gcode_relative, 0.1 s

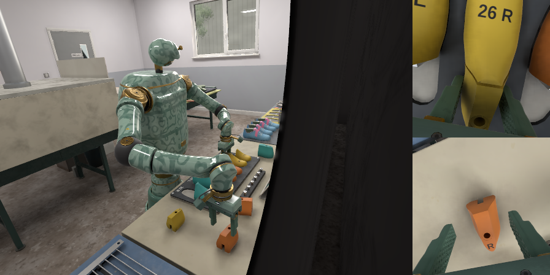R 504 -466 102, 0 0 -100, -94 34 0, 68. L 363 114 32, 0 0 -100, -26 -96 1, 45. Base. Camera 663 -981 625, -33 87 -37, 94 34 -6

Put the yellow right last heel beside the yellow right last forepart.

T2 G91 G1 X0.2 Y0.0 Z-2.5 A0.0 B0.0 C0.0 S36.6
